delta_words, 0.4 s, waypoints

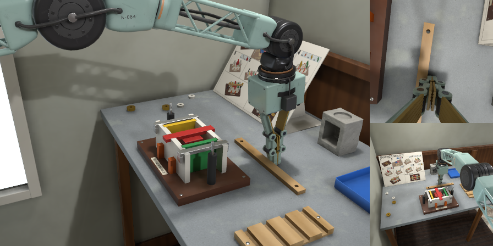R 251 547 881, 10 99 4, 90 -11 42, 0. Base. Camera 571, 0 45 89, 100 0 0

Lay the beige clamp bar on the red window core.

R left 23 down 1 near 10 tipnear 2 tipleft 4 B500500500
